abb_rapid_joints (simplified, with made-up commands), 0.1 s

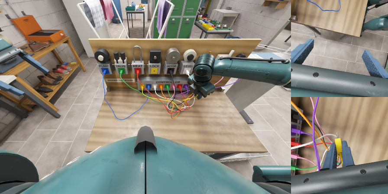R joints 94 51 -102 112 73 -94 126, 453 -279 160, 14 -33 -93, -91 -42 2, 12. L joints -6 128 -8 96 -25 76 83, 380 402 324, 0 -44 -90, -100 0 0, 110. Torso joints 418. Base. Head 0 49. Camera 107 0 543, 66 0 -75, 0 -100 0
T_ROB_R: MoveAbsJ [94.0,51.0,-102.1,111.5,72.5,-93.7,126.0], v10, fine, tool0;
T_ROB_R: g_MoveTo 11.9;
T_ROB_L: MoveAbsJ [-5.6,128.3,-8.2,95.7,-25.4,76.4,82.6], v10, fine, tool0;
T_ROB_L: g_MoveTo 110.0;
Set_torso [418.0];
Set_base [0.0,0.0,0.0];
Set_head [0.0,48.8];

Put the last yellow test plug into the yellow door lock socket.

T_ROB_R: MoveAbsJ [94.6,46.3,-100.6,110.2,72.8,-93.3,120.2], v300, fine, tool0;
T_ROB_R: g_MoveTo 0.0;
